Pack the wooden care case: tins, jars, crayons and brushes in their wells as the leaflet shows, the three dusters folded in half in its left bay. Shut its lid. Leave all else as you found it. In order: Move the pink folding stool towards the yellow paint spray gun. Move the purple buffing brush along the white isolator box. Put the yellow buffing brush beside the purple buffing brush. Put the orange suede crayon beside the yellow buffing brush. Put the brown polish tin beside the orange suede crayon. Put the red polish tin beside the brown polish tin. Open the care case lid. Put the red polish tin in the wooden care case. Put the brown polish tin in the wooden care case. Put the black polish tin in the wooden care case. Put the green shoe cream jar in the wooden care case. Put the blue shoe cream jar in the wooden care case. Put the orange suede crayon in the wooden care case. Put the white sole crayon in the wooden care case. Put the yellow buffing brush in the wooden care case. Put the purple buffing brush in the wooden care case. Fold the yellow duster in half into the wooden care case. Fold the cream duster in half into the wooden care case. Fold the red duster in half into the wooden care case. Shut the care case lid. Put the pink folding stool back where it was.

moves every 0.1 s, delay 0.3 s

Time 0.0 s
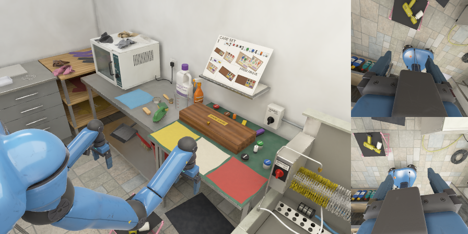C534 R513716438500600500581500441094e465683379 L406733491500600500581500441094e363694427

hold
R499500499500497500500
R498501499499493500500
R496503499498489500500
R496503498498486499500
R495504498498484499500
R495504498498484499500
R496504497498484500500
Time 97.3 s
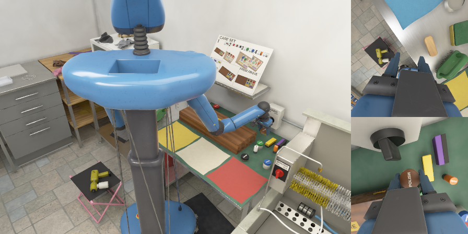C534 R650752582526594521561500421049e564719550 L418736659502594535600500496050e417724573

R502504457499500500500
R497507457
R495513460
R496519466
R499527480
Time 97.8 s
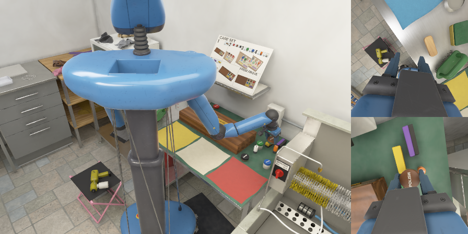C534 R653752560526594520561500421049e565719543 L418736659502594535600500496050e417724573

R501535494
R502532500
R502525501
R502514501
R501506501
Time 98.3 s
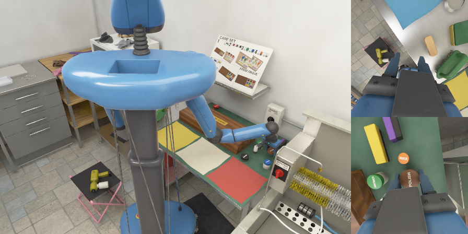C534 R651766548526594520561500421049e559722538 L418736659502594535600500496050e417724573

hold
hold
R502503501500500500523
hold
hold
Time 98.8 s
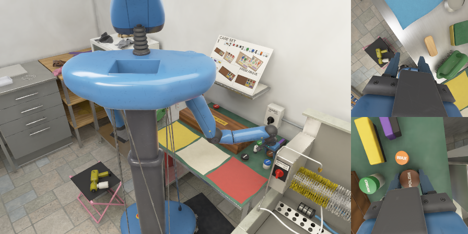C534 R651769548526594520561500421049e559722538 L418736659502594535600500496050e417724573

hold
hold
hold
hold
hold
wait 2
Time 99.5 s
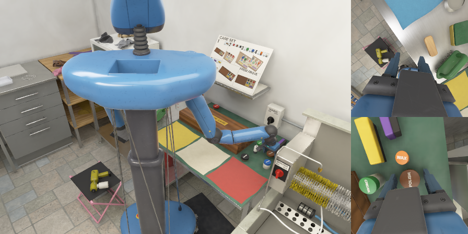C534 R651769548527594520561500421072e559722538 L418736659502594535600500496050e417724573

R503502500
hold
R502503500
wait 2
R501490499
R500476499
R499468504
R499467512500499500500
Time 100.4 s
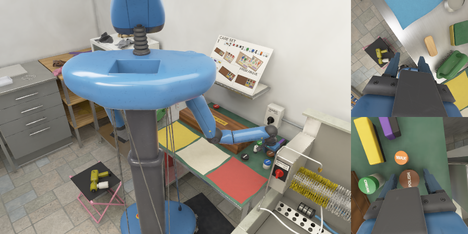C534 R650768548526594520561500421072e559722538 L418736659502594535600500496050e417724573

R501479529501498499500
R503493544502497498500
R504501551502496498500
R504502552502496499500
R500504550502496498500
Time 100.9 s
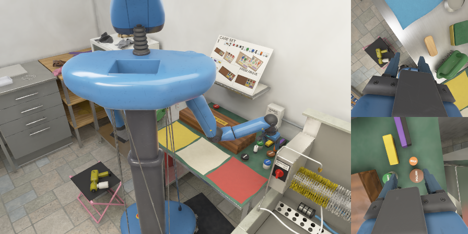C534 R649753556528594522562500422072e560722539 L418736658502594535600500496050e417724573

R495507548502496498500
R489512546502496498500
R484515544502496498500
R481517544502496498500
R481517544502496499500
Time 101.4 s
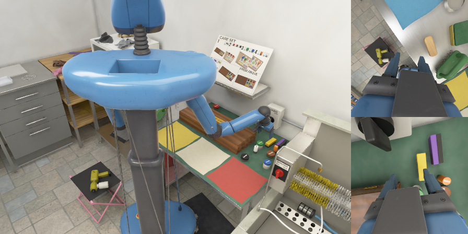C534 R648754583529592527568500427072e560721547 L418736659502594535600500496050e417724573

R479512543502496499500
R476507542501497499500
R473504541501498500500
R472503541501498500500
R473503541500497500500
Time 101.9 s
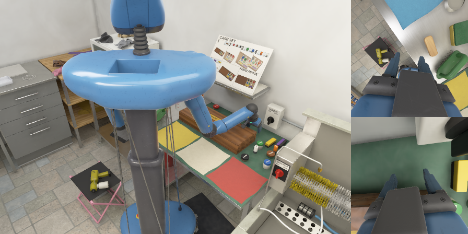C534 R635760607530590532573500432072e553723552 L418736659502594535600500496050e417724573

R473503541500497500500
R473503542501498500500
R473503541501498500500
R473503541500497500500
R473503542500497500500
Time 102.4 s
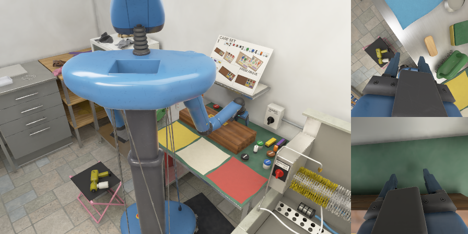C534 R619761628529590533576500435072e547724558 L418736659502594535600500496050e417724573

R473503542501497500500
R472503541
R473502542500498500500
R475503543500497500500
R478503545500497501500
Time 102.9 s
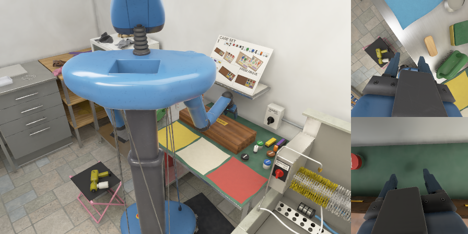C534 R603761651528589536579500439072e544722566 L418736659502594535600500496050e417724573

R480503546500497501500
R481502547500497500500
R481504545499498501500
R486510538497498502500
R492516529495498504500
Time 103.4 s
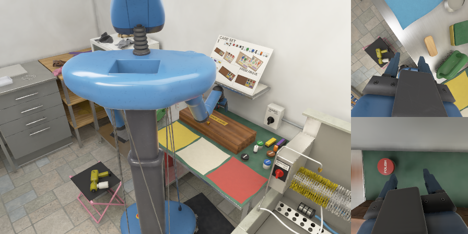C534 R588761676526589537582500443072e543714584 L418736659502594535600500496050e417724573

R497519519494499505500
R502519511494500504500
R503514506496500503500
hold
hold
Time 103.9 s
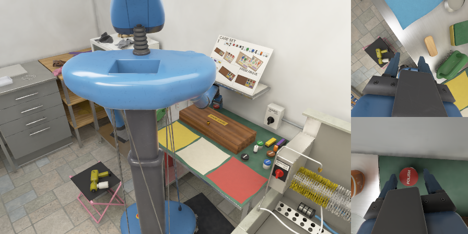C534 R583767689520593530583500444072e546702598 L418736659502594535600500496050e417724573

R502504503
hold
hold
hold
R502505505
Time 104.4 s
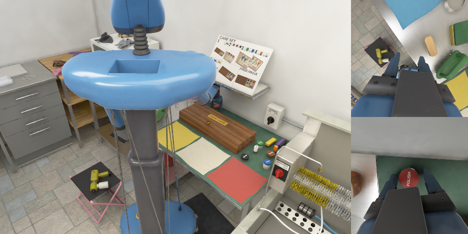C534 R583768689518594528583500444072e547698602 L418736659502594535600500496050e417724573

hold
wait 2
R502504504500500500495
hold
hold
R502504504500500500495
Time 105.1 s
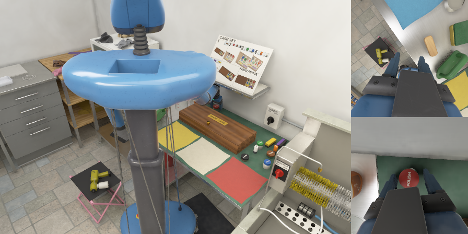C534 R583768689518594528583500444072e547698602 L418736659502594535600500496050e417724573

hold
R502504504500500500495
hold
R502504504499500500495
hold
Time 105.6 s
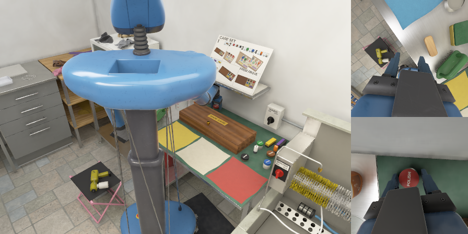C534 R583768689519594528583500444057e547698602 L418736659502594535600500496050e417724573

R502504504500500500495
hold
R503504504500499500495
hold
R502504504500500500495
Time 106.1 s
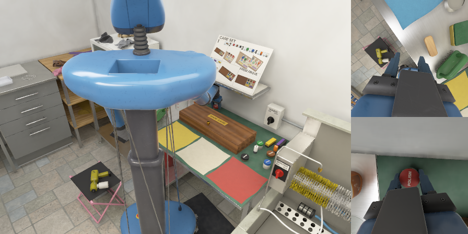C534 R583768689519594528583500444049e547698602 L418736659502594535600500496050e417724573

hold
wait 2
R503496495
R504488484500501501500
R510491472500502501500
R517498463499503500500
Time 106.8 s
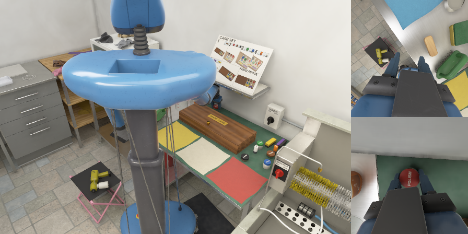C534 R583768689519594528583500444049e547699602 L418736659502594535600500496050e417724573

R521502459499504500500
R521503458500504500500
R521504459500504500500
R521503459499504500500
R524502461499503500500
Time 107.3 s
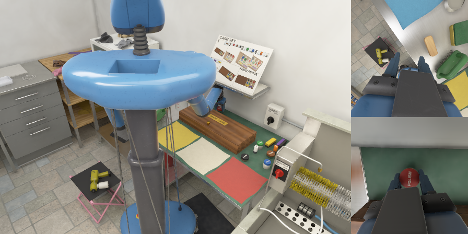C534 R590764669520594527580500440049e546715582 L418736659502594535600500496050e417724573

R527502462500503500500
R529503464500504500500
R530503465499504500500
R531502465499503500500
R531503465500503500500
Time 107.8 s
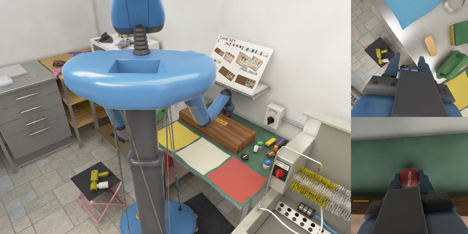C534 R601763649521594526577501436049e546720571 L418736659502594535600500496050e417724573

R531503465500503500500
R531502465499503500500
R531502465499503500500
R532502465500503499500
R532502464500503500500
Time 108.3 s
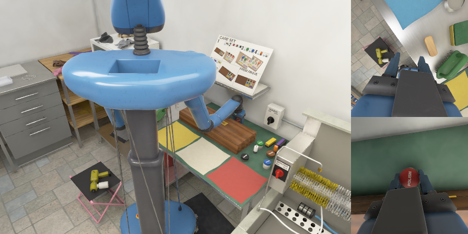C534 R619764626523594524572501431049e550722561 L418736659502594535600500496050e417724573

R531501464499504500500
R530496466499504500500
R528490466500504500500
R526483467500505500500
R524479467500505500500
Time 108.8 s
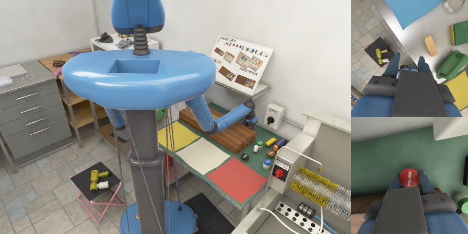C534 R634763608524594523568500427049e555722556 L418736659502594535600500496050e417724573

R521482466499504500500
R519487462499503500500
R517494459
R515498457
R510501456
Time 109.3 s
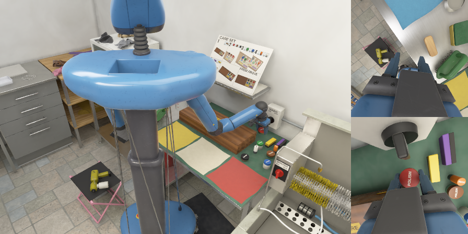C534 R647753589526594521562500421049e562720552 L418736659502594535600500496050e417724573

R505503455
R500505454
R496506457
R496515467
R499523479
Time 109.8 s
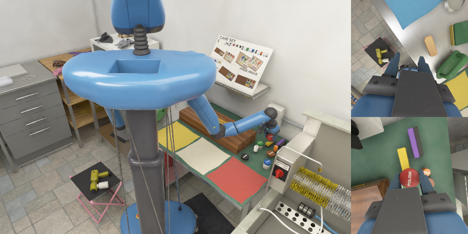C534 R652751564526594520561500421049e564720543 L418736659502594535600500496050e417724573

R501526490
R502524498
R502515501
hold
hold
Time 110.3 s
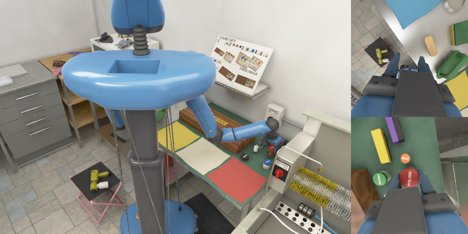C534 R650760548526594520561500421049e560722538 L418736659502594535600500496050e417724573

hold
hold
hold
R503502500
hold
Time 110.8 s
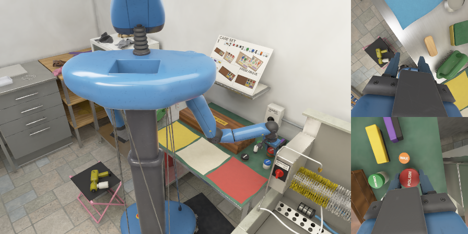C534 R650762548526594520561500421049e560722538 L418736659502594535600500496050e417724573

hold
hold
R502503501
R502504501
R502504501
hold
hold
R502504501500500500521
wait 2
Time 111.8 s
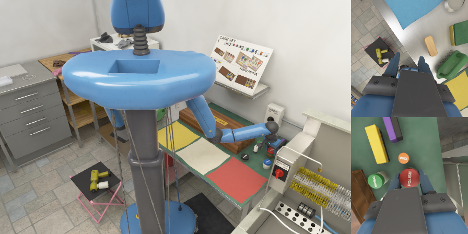C534 R650762548527594520561500421049e560722538 L418736659502594535600500496050e417724573

hold
hold
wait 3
R501495500
R500486499
R499479498
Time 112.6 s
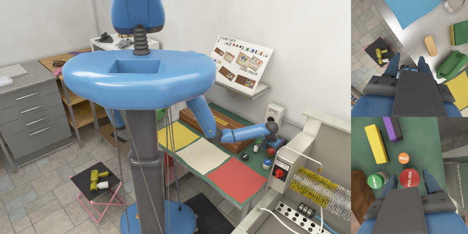C534 R650762548527594520561500421070e560722538 L418736659502594535600500496050e417724573

R498475498
R492476498
R484481499
R477486500
R475490500
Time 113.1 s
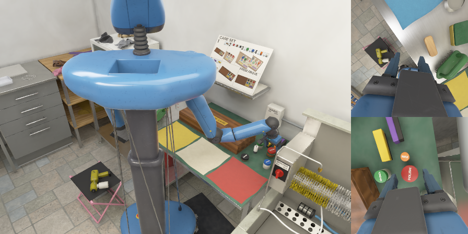C534 R649751547527594520561500420070e560722537 L418736659502594535600500496050e417724573

R480494500
R487497501
R495501501
R500502501
R502503501
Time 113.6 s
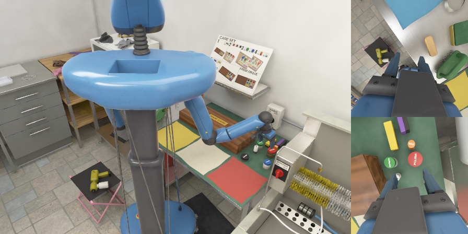C534 R637744546527594520561499420070e553725537 L418736659502594535600500496050e417724573

hold
hold
R502502502 B500500499
R501502504 B500500497
R501502506500499500500 B500500496
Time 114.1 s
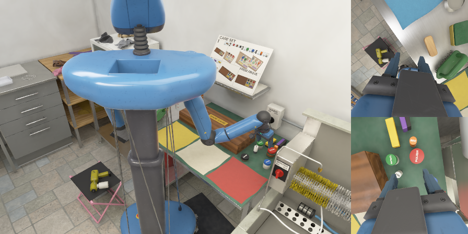C534 R635744546527594520561500421070e551725537 L418736659502594535600500496050e417724573

R501503508 B500500494
R501503510500498501500 B500500492
R500502512 B500500491
R500502514500498500500 B500500490
R499502516500497500500 B500500488
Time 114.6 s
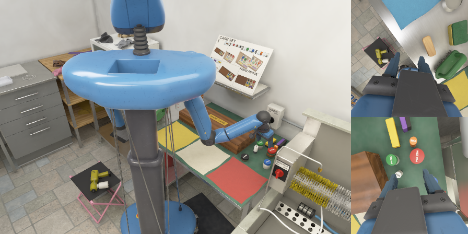C534 R635744546526594520561500420070e552725536 L421736660502594535600500494050e418724574

R499502517500497500500 B500500486
R499502519500497500500 B500500485
R499502520500497500500 B500500483
R498502522500496500500 B500500482
R498503524501496500500 B500500481
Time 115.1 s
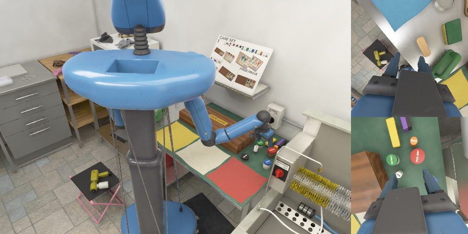C534 R635743547526594520561500421070e552725535 L427736662504594534599500489050e420724576

R498503525501496500500 B500500480
R498502525500496500500 B500500479
R498501526500495500500 B500500479
R497502528500495500500 B500500478
R497502528500495500500 B500500477
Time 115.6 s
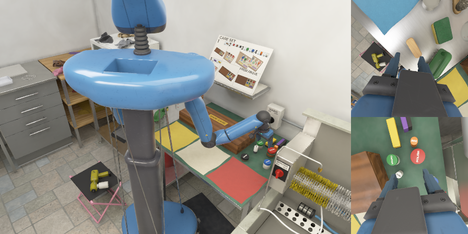C534 R635744547527594520561500421070e552726531 L438736664507594534598500482050e425724580

R497503528500495501500 B500500477
R498502529500495501500 B500500476
R497502529500495500500 B500500476
R497502529501495500500 B500500476
R497503529501495500500 B500500476
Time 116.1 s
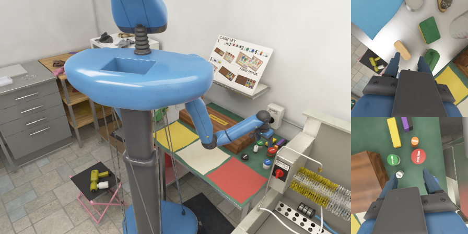C534 R635744547526594520561500421070e552726529 L450736666509594533597500474050e429724583

R497502529500495500500 B500500476
R496502529500495500500 B500500477
R497502528500496500500 B500500477
R497503527500496500500 B500500477
R497503527500495500500 B500500478
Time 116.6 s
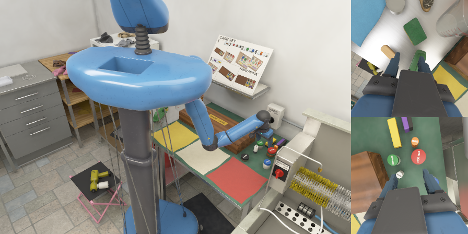C534 R635743548526594520562500421070e553726524 L465736667513594532593500464050e436724586

R498502526500495501500 B500500479
R498502525501496501500 B500500480
R498503524501496500500 B500500480
R498503522500496500500 B500500482
R498502521500497500500 B500500483
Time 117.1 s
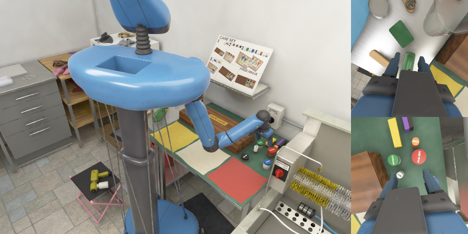C534 R635743548526594520562500421070e554725521 L476736667515594531590500457050e441724588

R499502519500497500500 B501500484
R499502518500497500500 B501500485
R499501516500497500500 B501500487
R499501515500497500500 B500500489
R499501512 B500500490
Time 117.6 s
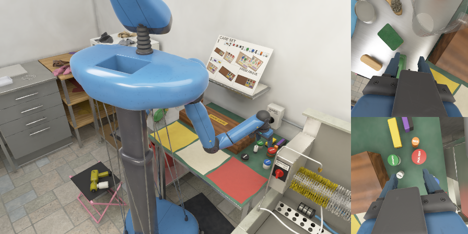C534 R635744548526594520561500421070e553725518 L486736666517594530587500451050e446724590

R499502510500498500500 B501499492
R500502508 B501499493
R501502507 B501500495
R501502505500499500500 B501500497
R501502503
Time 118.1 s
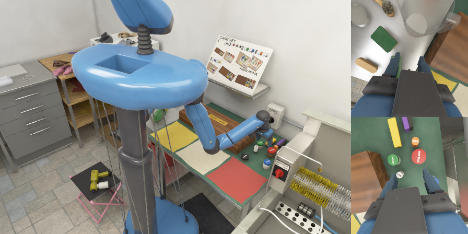C534 R635744548526594520562500421070e553725517 L492736665518594529585500448050e448724591

R501502502
hold
hold
hold
R499504501503502502495 L507501493501501499494
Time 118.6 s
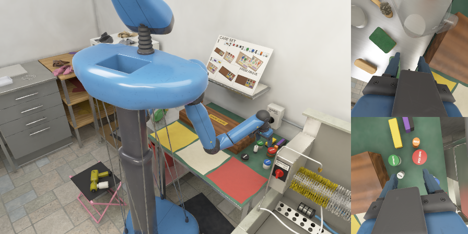C534 R635744548526594520562500421070e553725517 L493736665519594529585500447050e449724591

R496505503507504505500 L513500486502502499500
R493505503510506507500 L517500479503503498500
R491505504512507508495 L520500474504503497500
R488503505512508509500 L521500473504503497500
R486500505512508509495 L521500473503504497500
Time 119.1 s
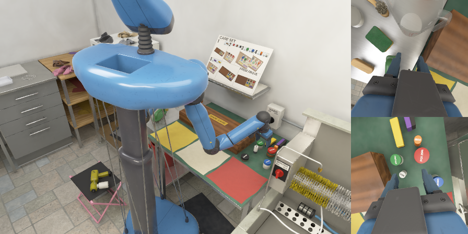C534 R633744549522594528557511418065e553725515 L497736660521593531583500445044e449726587

R485498506512508509500 L521500474503504497500
R484498506513508509495 L522500473504503497500
R484497506513508509500 L522500473504504497500
R485496505512507509495 L521500473504504497500
R485495504512507510500 L521500473503503497500
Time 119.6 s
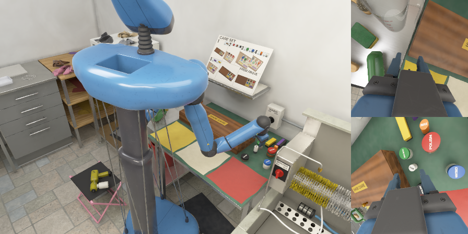C534 R624743552512588547540539417049e548727512 L508735645528589537580500440044e446728578

R485495504512507510496 L522501473503504497500
R486495504512507510500 L522501474504504497500
R486494504512506510500 L523502474504503497500
R486494503512506511500 L524503475503503497500
R486493503512506511500 L526505477503503497500
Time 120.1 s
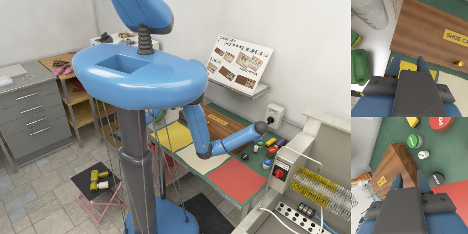C534 R615740554506578563521560423041e543728510 L518734631535584540576500435044e444729572

R487493502512506511500 L527506478503503497500
R487493501512505511500 L527506478503503497500
R488492501512505511500 L527506478503502497500
R488492500512505511500 L527506478503502497500
R488491499512505512500 L527506479503502497500
